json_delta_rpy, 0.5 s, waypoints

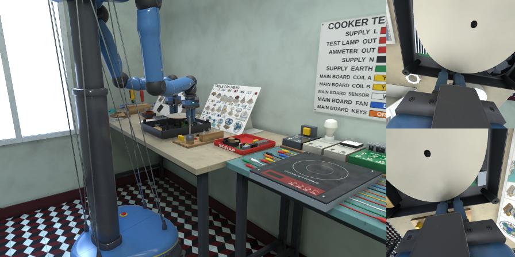R 413 -144 80, 1 1 -100, 97 -24 1, 18. L 460 50 80, 1 0 -100, -97 24 -1, 18. Base. Camera -730 -1200 412, 72 65 -24, 67 -74 -2

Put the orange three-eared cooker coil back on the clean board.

{"right": {"position": {"x": -0.3, "y": 0.2, "z": -8.6}, "rotation": {"roll": -0.2, "pitch": 0.5, "yaw": 0.0}, "grip": 0.09}, "left": {"position": {"x": -0.7, "y": 0.8, "z": -11.1}, "rotation": {"roll": 0.0, "pitch": 0.6, "yaw": 0.1}, "grip": 0.09}}
